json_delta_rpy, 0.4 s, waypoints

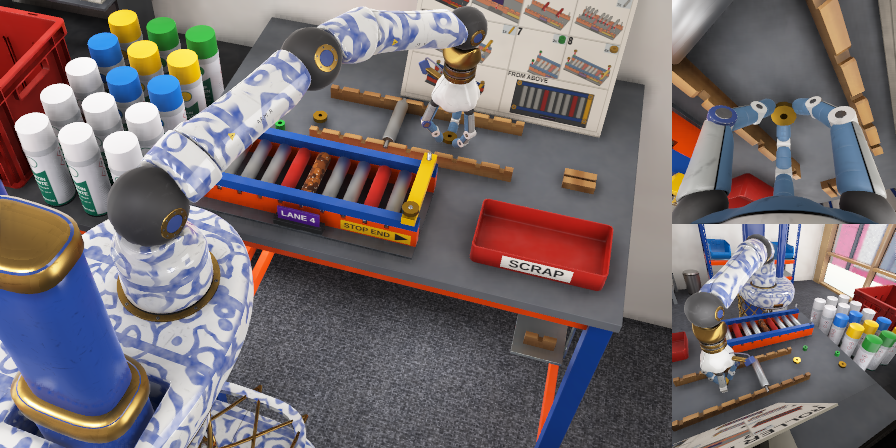R 629 -300 28, -1 1 -100, 49 -87 -1, 24, tips 0 -20 146, 17 10 146, -18 10 146. Base. Camera -529 -518 1077, 61 25 -75, 36 -93 -1

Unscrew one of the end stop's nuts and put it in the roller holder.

{"arm": {"position": {"x": -0.8, "y": -0.1, "z": -7.1}, "rotation": {"roll": 0.0, "pitch": -0.1, "yaw": 0.2}, "grip": 0.07, "thumb": {"thumb_x": 0.0, "thumb_y": 5.2, "thumb_z": -2.1}, "index": {"index_x": -6.1, "index_y": -2.0, "index_z": -3.1}, "middle": {"middle_x": 8.0, "middle_y": -4.0, "middle_z": -3.0}}, "base": {"forward": 0.1, "left": 0.0, "turn_left": 0.0}}
